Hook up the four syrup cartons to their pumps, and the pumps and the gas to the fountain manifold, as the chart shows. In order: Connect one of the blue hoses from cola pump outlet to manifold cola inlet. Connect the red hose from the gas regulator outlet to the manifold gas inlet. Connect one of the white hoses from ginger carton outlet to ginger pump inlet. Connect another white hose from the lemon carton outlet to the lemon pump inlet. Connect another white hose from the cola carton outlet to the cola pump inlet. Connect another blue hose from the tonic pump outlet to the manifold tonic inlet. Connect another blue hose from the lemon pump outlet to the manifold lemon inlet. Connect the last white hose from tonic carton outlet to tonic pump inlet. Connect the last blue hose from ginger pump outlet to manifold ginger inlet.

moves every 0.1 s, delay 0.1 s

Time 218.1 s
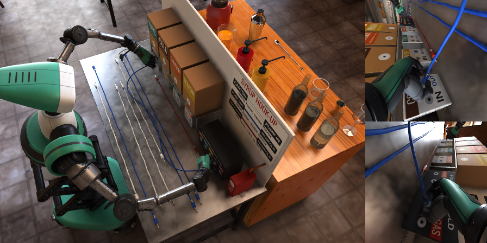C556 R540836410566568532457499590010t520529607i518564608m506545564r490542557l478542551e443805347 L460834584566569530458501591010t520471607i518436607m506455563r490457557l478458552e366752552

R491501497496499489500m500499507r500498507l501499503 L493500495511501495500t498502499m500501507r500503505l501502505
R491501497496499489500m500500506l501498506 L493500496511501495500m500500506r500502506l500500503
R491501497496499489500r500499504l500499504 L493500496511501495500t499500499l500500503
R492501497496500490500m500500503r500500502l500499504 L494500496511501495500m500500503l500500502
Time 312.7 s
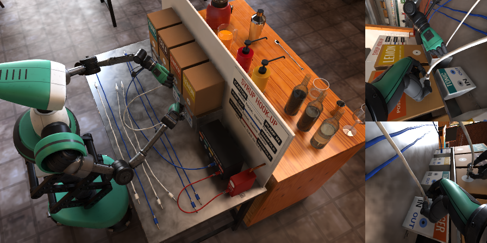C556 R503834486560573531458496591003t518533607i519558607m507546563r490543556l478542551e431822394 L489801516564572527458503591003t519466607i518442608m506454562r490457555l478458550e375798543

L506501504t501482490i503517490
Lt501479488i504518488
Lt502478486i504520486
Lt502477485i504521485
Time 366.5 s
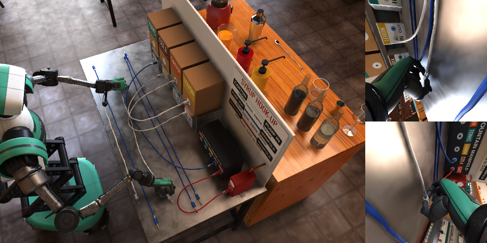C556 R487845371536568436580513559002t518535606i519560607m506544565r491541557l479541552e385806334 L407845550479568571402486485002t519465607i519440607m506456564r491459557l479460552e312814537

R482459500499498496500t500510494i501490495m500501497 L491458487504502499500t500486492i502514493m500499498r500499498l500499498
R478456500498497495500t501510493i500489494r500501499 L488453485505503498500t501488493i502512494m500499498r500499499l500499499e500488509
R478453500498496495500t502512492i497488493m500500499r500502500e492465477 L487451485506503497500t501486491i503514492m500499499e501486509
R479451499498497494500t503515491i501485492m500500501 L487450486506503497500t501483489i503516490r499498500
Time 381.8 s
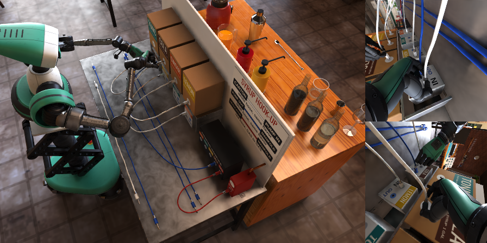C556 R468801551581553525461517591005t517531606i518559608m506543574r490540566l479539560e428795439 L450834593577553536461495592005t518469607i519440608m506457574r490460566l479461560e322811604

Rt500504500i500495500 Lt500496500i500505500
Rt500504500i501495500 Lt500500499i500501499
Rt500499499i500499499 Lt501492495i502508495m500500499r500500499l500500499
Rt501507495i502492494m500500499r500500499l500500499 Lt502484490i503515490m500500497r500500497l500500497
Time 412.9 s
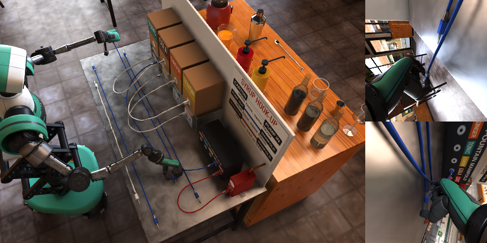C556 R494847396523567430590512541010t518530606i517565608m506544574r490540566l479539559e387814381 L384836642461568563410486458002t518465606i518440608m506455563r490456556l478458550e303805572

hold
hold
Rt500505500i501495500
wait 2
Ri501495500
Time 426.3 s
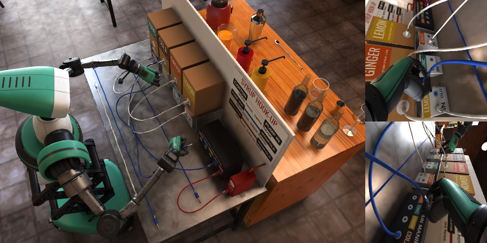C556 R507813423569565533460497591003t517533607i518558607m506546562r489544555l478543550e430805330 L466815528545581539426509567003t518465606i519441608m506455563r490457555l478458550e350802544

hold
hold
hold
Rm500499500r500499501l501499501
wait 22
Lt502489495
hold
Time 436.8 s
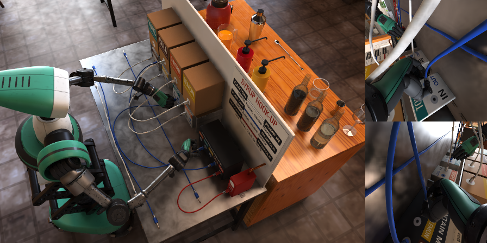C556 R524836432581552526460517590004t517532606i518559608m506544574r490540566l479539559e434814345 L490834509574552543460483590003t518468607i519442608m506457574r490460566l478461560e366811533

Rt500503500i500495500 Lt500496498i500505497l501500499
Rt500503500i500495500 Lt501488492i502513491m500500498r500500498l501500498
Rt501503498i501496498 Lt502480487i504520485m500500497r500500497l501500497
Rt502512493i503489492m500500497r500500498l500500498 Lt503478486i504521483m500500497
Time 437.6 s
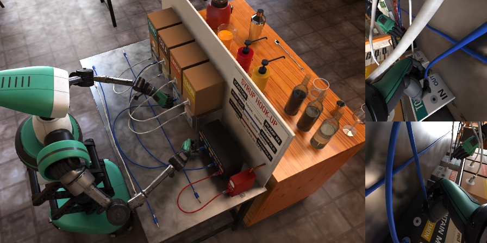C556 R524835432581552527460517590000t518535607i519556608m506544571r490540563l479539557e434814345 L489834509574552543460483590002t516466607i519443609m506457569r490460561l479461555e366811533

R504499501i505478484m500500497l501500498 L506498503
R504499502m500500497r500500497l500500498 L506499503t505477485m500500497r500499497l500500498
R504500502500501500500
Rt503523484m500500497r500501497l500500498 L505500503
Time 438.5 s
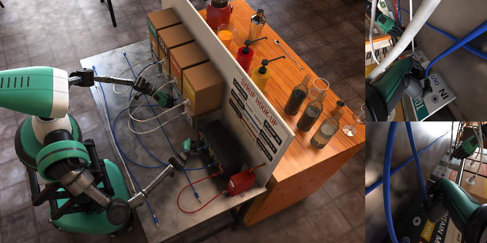C556 R524835432581552526460517590000t518535607i519556608m507544563r490541557l478541552e434814345 L490833510574552543460483590003t519467607i518443609m507456563r490459557l479460552e367811533

R511500504 L511501506
R514501505 L514501507
R517501506r500502499 L516501508
R519501507 L517502509i505522484l500499500
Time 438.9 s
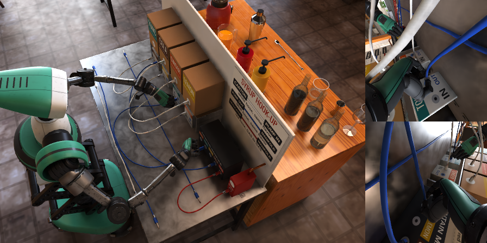C556 R525835432581552526460517590000t520535606i519556608m507545563r490542556l478542551e435814347 L491833510574552543460483590003t521467607i518443608m507455563r490457556l478459551e368811533

R515502506 L513502507
L510502506
hold
hold
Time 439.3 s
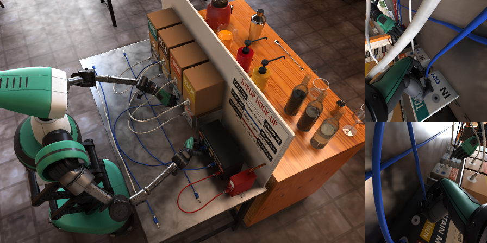C556 R528835433581552526460517590000t520535606i519555608m507545563r490543556l478542551e437814349 L494833511574552543460483590003t522467607i519443607m507455563r490457556l478458551e370810532

R508502502 L506502504
R504502500 L502502502
R501502498 L498502501
R498502498t501523485 L495502500t499481489i504517490
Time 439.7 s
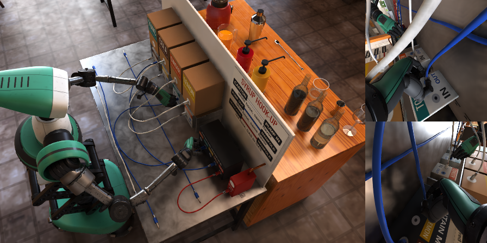C556 R528835433581552526460517590000t519535606i519555608m507545563r490543556l478542551e436814348 L493833511574552543460483590003t521467608i519444608m507455563r490457556l478458551e369811532

Rt500516490i503486490m500499503r500499502l500500501 Lt500493497i501506497
Rt499503498i500500497m500499506r500499503l500499503 Lt501501499i500500499
Rt498493499i499511499m500497509r500497508l501497506 Lt501502499i500499499
Rt498490500i498513499m500499506r500499505l501498507 Lt501503500i500498499
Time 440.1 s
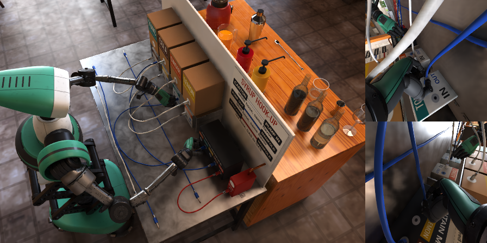C556 R528835433582552526460517590000t518536606i519556608m507544567r490542558l478541553e436814347 L493833511574552543460483590003t521467607i518443608m507455563r490457556l478458551e368811533

Rt499489501i498513501m500500502 Lt500504500i500498499
Rt499494501i499505500m500501503r500500502 Lt499506500i499493500m500501502r500501501l500501501
Rt500498500r500500502 Lt498507499i499491500m500501505r500500503l500500503
Rt500501500i500499500r500500502 Lt497504499m500501506r500501504l501502505
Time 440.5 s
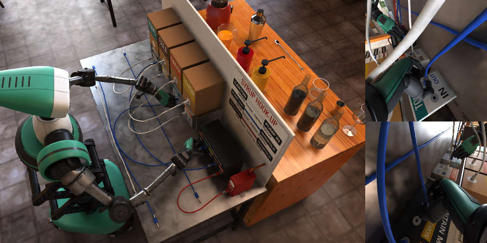C556 R527835433581552526460517590016t517525607i517569608m507543571r490541563l479539559e436814347 L492833511574552543460483590009t521471607i518440608m507455563r490457556l478458551e368811533

Rr500500502 Lt497501500m500500506r500502507l501501503
Lm500500506l501502505
Lm500500505r500501504
R501499500 L501499500t499500500r500500502
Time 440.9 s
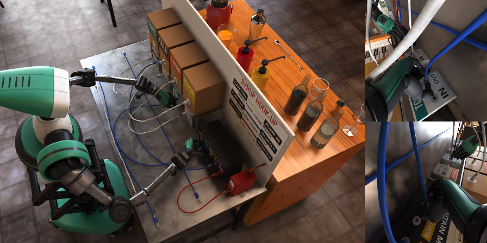C556 R527835433581552526460517590015t517526607i517569608m507543574r490541565l479539559e436814347 L492833511574552543460483590015t518474607i517432608m507456570r490460563l478460556e368811533

L501498500m500500502r500500502l500500502
R500498500 L500497500
R498494499 L498494499
R496488498 L496490499
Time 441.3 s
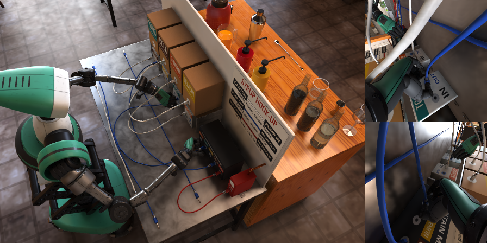C556 R527835433581552526460517590015t517526607i517568608m507543574r490541566l479539559e436814347 L492833511574552543460483590015t517474607i517432608m506456574r490460566l478461560e368811533

R492481496 L492486501
R488473494501502501500 L487485505
R482464493502504503500 L482487513
R478456491502506504500 L477491520
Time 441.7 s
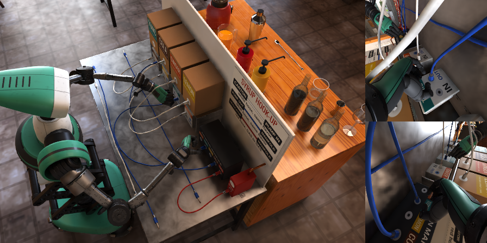C556 R523825431581553525462516591015t517526607i517568608m507543574r490541566l479539559e435812344 L488827512574552543460483590015t517474607i517432608m506456574r490460566l478461560e366809535

R475453489503508505500 L475492524
R475453489504510505500 L476491523
R475453488505511506500 L480483518
R475453488505511507500 L484473513
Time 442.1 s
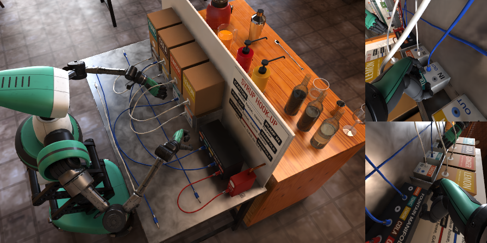C556 R512805426580557517473509596015t517526607i517568608m507543574r490541566l479539559e434806336 L478823522574552543460483590015t517474607i517432608m506456574r490460566l478461560e355805541

R475455488505510507500 L488461506
R478460489504510506500 L490454501499498501500
R487476493502506504500 L489455496497495501500
R496492498 L486460493494492501500
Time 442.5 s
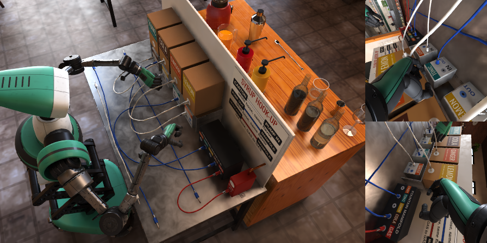C556 R502787421577563510487500599015t517526607i517568608m507543574r490541566l479539559e435799331 L472806524573552544458484589015t517474607i517432608m506456574r490460566l478461560e351798545

R500499500 L482466492492489501500
L478470491490487501500
L477472490489486501500
L478474490489486501500
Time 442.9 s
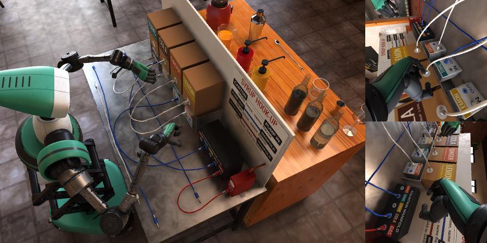C556 R502787421576564510487500599015t517526607i517568608m507543574r490541566l479539559e435798331 L464792520564559548443495582015t517474607i517432608m506456574r490460566l478461560e350794547

L487485494493491501500
L496495499
hold
L500500500
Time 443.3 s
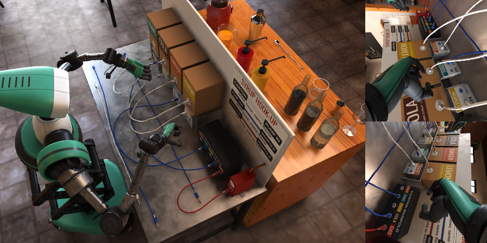C556 R502787421576564510487500599015t517526607i517568608m507543574r490541566l479539559e435798331 L459787519558564550435501576015t517474607i517432608m506456574r490460566l478461560e350792548

hold
B496505500
B490513500
B483522500
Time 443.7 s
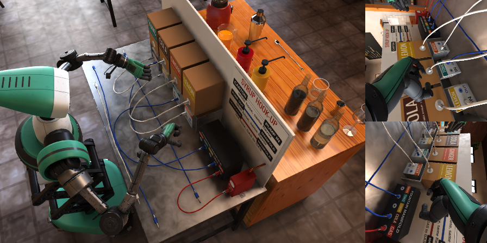C556 R501788421576564510487500599015t517526607i517568608m507543574r490541566l479539559e434798332 L458787519558564550435500576015t517474607i517432608m506456574r490460566l478461560e349792548

B478529500
B474534500
B472536500
B471537500
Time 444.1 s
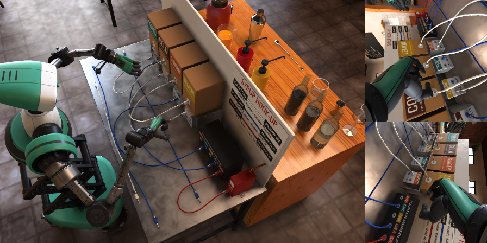C556 R488787428576564510487500599015t517526607i517568608m507543574r490541566l479539559e421798339 L445787526558564550435500576015t517474607i517432608m506456574r490460566l478461560e336792555

B473535500
B476530500
B481524500
B488516500
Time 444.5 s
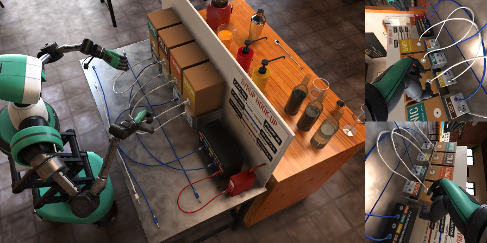C556 R469786438576564510487500599015t517526607i517568608m507543574r490541566l479539559e404798348 L426787536559564550435501576015t517474607i517432608m506456574r490460566l478461560e319792564

hold
hold
hold
hold
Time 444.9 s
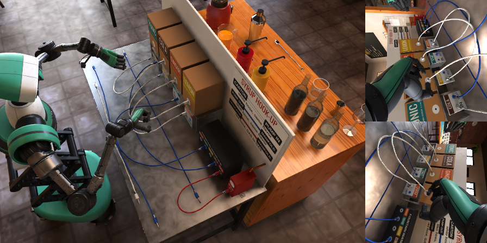C556 R467787439576564510487500599015t517526607i517568608m507543574r490541566l479539559e400798350 L424787537558564550435500576015t517474607i517432608m506456574r490460566l478461560e315792567

hold
hold
hold
hold
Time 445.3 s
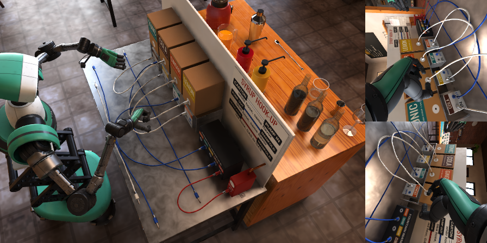C556 R466787440576564510487500599015t517526607i517568608m507543574r490541566l479539559e400798350 L423787537559564550435501576015t517474607i517432608m506456574r490460566l478461560e315792567

hold
hold
R505504495500506500500t500502500i500497500 L497503516500493500500t500497500i500503500
R511509490500512500500t500502499i500498499 L496506531499485500500t500497499i500503499
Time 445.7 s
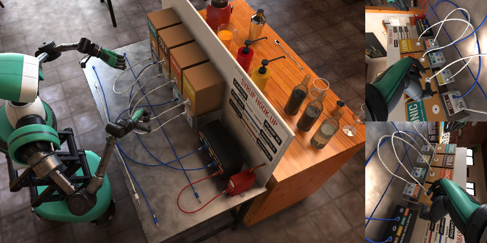C556 R467787439576564509488500599015t517526607i517568608m507543574r490541566l479539559e400798350 L423787538558564550434501575015t517474607i517432608m506456574r490460566l478461560e315792566

R512512489500515500500t501509497i502491497m500500498r500500498l500500499 L495508536499482500500t500491497i501508497m500500498r500500498l501500498
R512511489501515500500t500502500i500498500m500500501r500499501l500500501 L495508537500482501500t500500499i500501500m499500500r500500501l501500500
R513511489501515501500t501505498i501494498m500500499r500500499l500500499 L495507537500483501500t501495498i501506498m500500498r500500499l500500499
R513511489500515501500t500497502i499502502m500500502r500500501l500500501 L495507537499483500500t500503502i499498502m500500501r500500501l500500501
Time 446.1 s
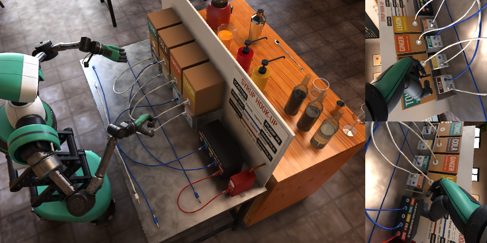C556 R473792434576565493510499599006t517531605i518563606m507543573r490540565l478539559e399799350 L421790555542565563417501555008t517469605i518437607m506456573r490460566l479461559e310791567

R513511489500515500500t500498501 L495508537499482500500t500499500i500502500
R513511489500515500500 L495508537500482500500t500503502i500497502
R513512488500514500500 L496507536500482501500i500498501
R513511488500514500500 L496507537500482501500
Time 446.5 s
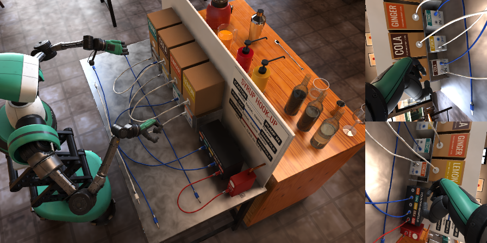C556 R478797428572566477532499595009t517530606i518564608m507543575r490541566l478539560e399802352 L418794571524566571405502531008t518470606i518437608m506456574r490460566l479461560e309792567

R513512489500515500500 L496507537500483500500
R513510489500515500500 L495507537500483500500
R513511489500515501500 L495507538500482501500
R514511489500514500500 L496507538500482501500
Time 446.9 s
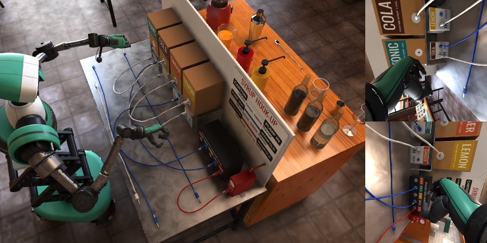C556 R484803422564567462552499585009t517529606i518564608m507543575r490541566l478539560e401804355 L415797588505567574400501505010t518471607i518436608m506456574r490460566l479461560e311793567

R514512489500514500500 L496507537500483500500
R513511488500515500500 L496508537500483500500
R513511488500515500500 L496510536499484500500
R514511489500514500500 L496514533500485500500
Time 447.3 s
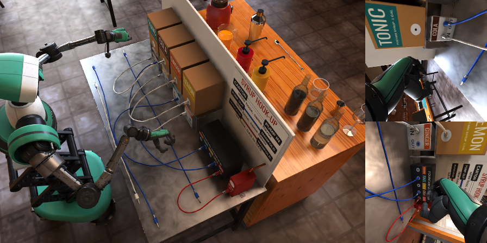C556 R490808417554567449570499572009t517529606i518564608m507543575r490541566l478539560e403807360 L413801604485568572402500479010t518471607i518436608m506456574r490460566l479461560e316794566

R514511488500514501500 L496521529500488500500
R515511487500514500500 L497528524500492500500
R518512484500514500500 L497536519500495500500e498506498
R521512480500513500500 L497543514
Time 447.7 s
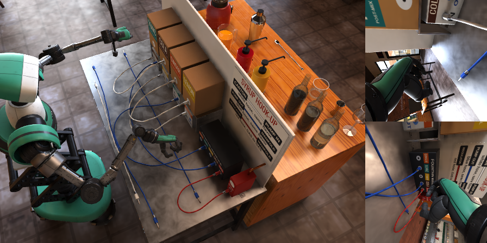C556 R496813411541568439583499555009t517529606i518564608m507543575r490541566l478539560e405809366 L411811616473569568407500463010t518471607i518436608m506456574r490460566l479461560e320796564

R524513477500511500500 L498547512501499500500
R525512476500510500500 L498546510
R517507484500506500500 L499528505
hold
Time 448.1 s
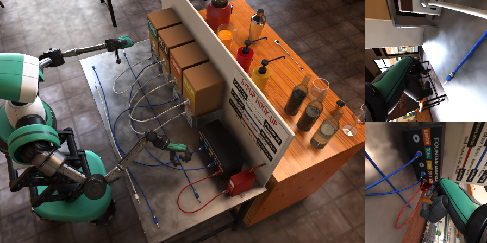C556 R506819401529569433592500540009t517529606i518564608m507543575r490541566l478539560e408808371 L410831621471568567408499461010t518471607i518436608m506456574r490460566l479461560e318801562

L499500500
hold
R500500500 L499501500
L497512497498501504500
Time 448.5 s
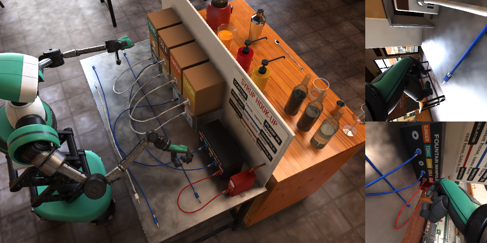C556 R506819401529568433592500540009t517529606i518564608m507543575r490541566l478539560e408808371 L410831621472568568408500462010t518471607i518436608m506456574r490460566l479461560e318801562

L494524495496501508500
L493527494496501509500
L494523495497501507500
L496518497
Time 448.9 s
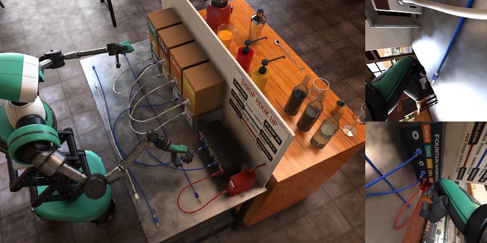C556 R507819401529568433592500540009t517529606i518564608m507543575r490541566l478539560e408808371 L407841619466568565408488463010t518471607i518436608m506456574r490460566l479461560e319803561

L498515499
L500513499500500501500
L500511500
L500508499i500499500
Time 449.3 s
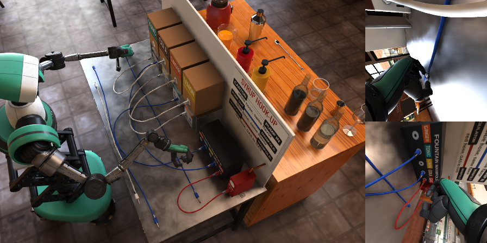C556 R506819401530568433592500540009t517529606i518564608m507543575r490541566l478539560e408808371 L407846619464567565408486464010t518471607i518437607m506456574r490460566l479461560e319805560

hold
hold
L500507499499500501500t500497500i500502501
R500500501 Lt500495499i500503501
Li500504501
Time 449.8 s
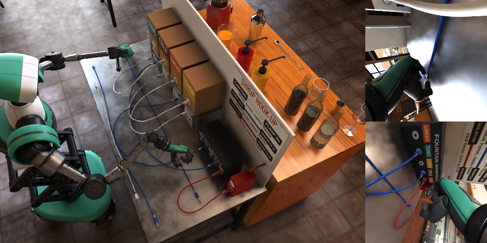C556 R506819400530568433592500540009t517529606i518564608m507543575r490541566l478539560e408808371 L407847619465568565408487463009t518471607i518437607m506456574r490460566l479461560e319805560

Lt500496500
Li501504500
Lt500501500i501505500
Lt500499498i501504498
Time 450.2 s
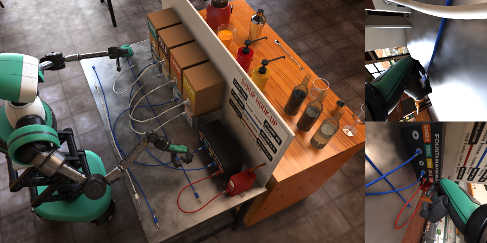C556 R506819400530568433592500540009t517529606i518564608m507543575r490541566l478539560e408808371 L407847619465568565408488463004t518466607i518438608m506456574r490460566l479461560e320805560

Lt501490494i502511494m500500498r500500498l500500498
Lt503481489i504517489m500500497r500500497l501500497
L498507499t503480488i504519489m500500497
Lt503479487i504520488m500500497r500500497l501499497
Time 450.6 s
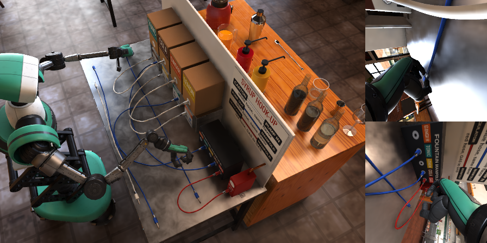C556 R506819400530568433592500540009t517529606i518564608m507543575r490541566l478539560e408808371 L407847619465568565408488463003t518466606i518439607m506456573r490460565l479461559e320805560

Li504519489m500500497r500500497
Lt502479487m500500497l500500498
Lm500500497r500500497l500500498
hold
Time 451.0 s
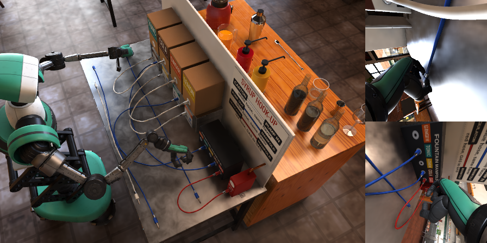C556 R506819400530568433592500540009t517529606i518564608m507543575r490541566l478539560e408808371 L407847619465568565408487463002t519465606i518440606m507456569r490460561l479460555e320805560

L498506500m500500497r500499497l500499498
L498498501
L497490504m500500497l500499498
L496484509m500499498r499499498
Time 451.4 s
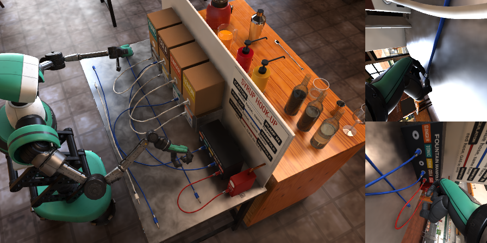C556 R506819401529568433592500540009t517529606i518564608m507543575r490541566l478539560e408808371 L407846619464568564408486463002t519465607i518440607m507456565r490459558l479459553e319805560

L494484514t501483489i503516491m500499498l500499498
R500501499 L491488520500499500500t500487492i502512494m500499498r500499498
R500503500 L489492525t499491494i501509496m500499498
R500508500 L488494528500499500500r500498499
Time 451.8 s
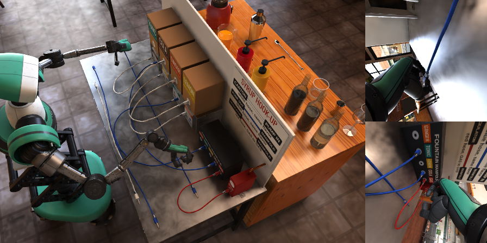C556 R506819400530568433592500540009t517529606i518564608m507543575r490541566l478539560e408808371 L403840626464568564408486463003t519465607i518441607m507455562r490458556l478458551e318802562

R500514500 L487494529t500491494
R500518500 L487494528500499500500e499491504
R499519499 L488494527e500491504
R499519499 L488493528501499500500m500501501
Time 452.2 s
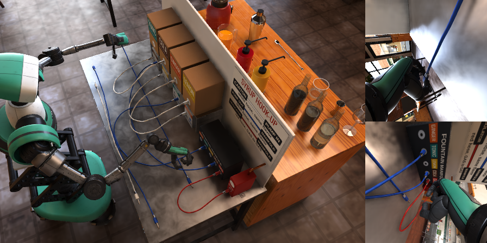C556 R507825401530568433592500540009t517529606i518564608m507543575r490541566l478539560e407810371 L398838639462568563409485461003t518465606i518441608m507454561r490457555l478458550e318799563

R500518499499500500500 L488495526t501489494i502510495
R500511500 L493496516t501490494i502509495
L498499505500500499500t501488493i502511494
Lt501491495i502509496
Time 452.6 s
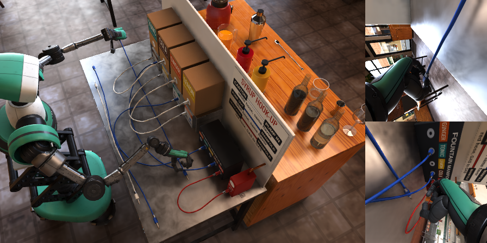C556 R506831400529568433592500540009t517529606i518564608m507543575r490541566l478539560e405812371 L394836648462568563409486461003t518465606i518441608m507455562r490457555l478458550e319797564

hold
hold
hold
R500502501
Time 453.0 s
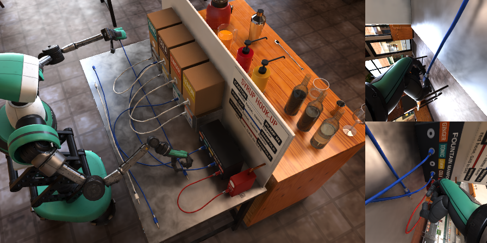C556 R506831400530568433592500540009t517529606i518564608m507543575r490541566l478539560e405812370 L394836647462568563409486461003t518465606i519441608m507455562r490457555l478458550e319797564

R502512503501498500500
R503522505501497500500
R502525505
R502522503
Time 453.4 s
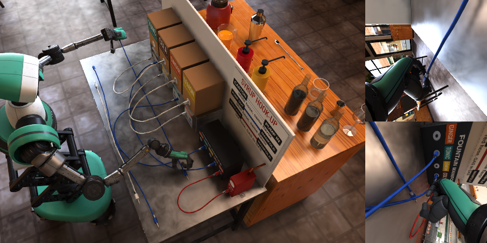C556 R507838402531568434590500543009t517529606i518564608m507543575r490541566l478539560e405813371 L394836647462568563409486461003t518465606i519441608m507455562r490457555l478458550e319797564

R502518502
R502514502
R506508503
R509503504
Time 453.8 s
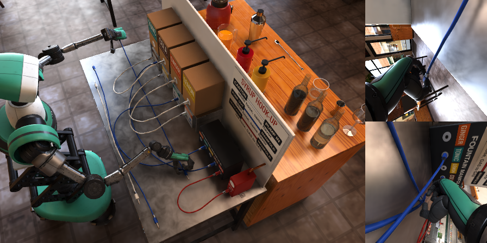C556 R509845403531568434591500542010t517529606i517565608m507543575r490541566l478539560e404815373 L394836647462568563409486460003t518465606i519441608m507455562r490457555l478458550e319797564

R507495503
R503487501 L500499500
R501489500
hold
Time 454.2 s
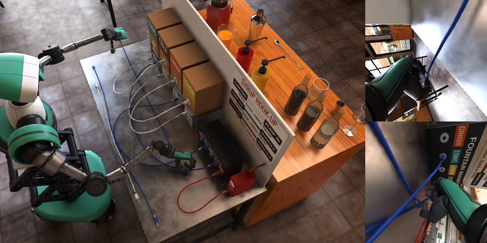C556 R511842404531568434590500543009t517529606i518564608m507543575r490541566l478539560e406814376 L394836647462568563409486461003t518465606i519441608m507455562r490457555l478458550e319797564

hold
hold
R495501497498499504500
R491503495496499508500
R491505495496499508500
